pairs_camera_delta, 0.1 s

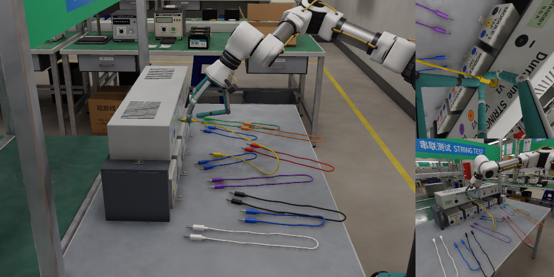R -57 -58 1362, -56 75 35, -83 -52 -19, 11, tips 0 -16 168, 9 -3 195, -10 -3 195. Base. Camera 1460, 0 -92 -40

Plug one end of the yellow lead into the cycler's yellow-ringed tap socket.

position x=+0 y=+0 z=+0 grip=+9 thumb thumb_x=+0 thumb_y=+0 thumb_z=+0 index index_x=-25 index_y=-3 index_z=-11 middle middle_x=+25 middle_y=-3 middle_z=-11 | base forward=+0 left=+0 turn_left=+0.0
